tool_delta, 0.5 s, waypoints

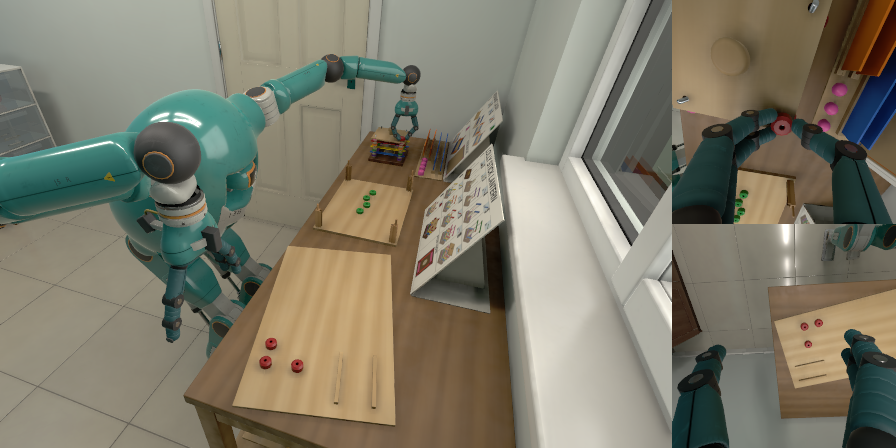R -193 415 399, 0 100 0, 31 0 95, 126, tips 0 -75 146, 12 74 147, -12 74 147. L 287 542 1416, 1 100 0, 99 -1 -13, 15, tips 0 16 145, 12 -15 146, -12 -16 146. Base. Camera 666, 2 57 82, 100 -3 0

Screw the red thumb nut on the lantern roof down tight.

R500500500500499500500 L499499501500500628485t500492497i500505498m500505498 B500500500
